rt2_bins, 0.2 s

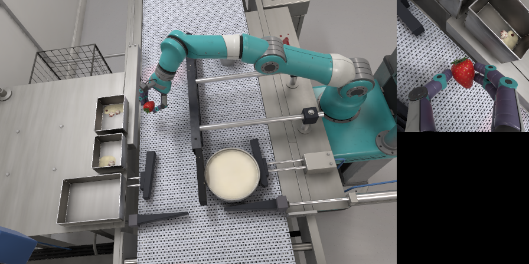R 706 7 100, 53 27 -80, 68 -70 22, 30, tips 0 -22 122, 10 22 123, -10 22 123. Camera 495 550 903, 7 -47 -88, -99 7 -11

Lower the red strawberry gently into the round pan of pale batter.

0 111 144 142 124 131 131 193 128 128 128 128 128 128 128 128 128
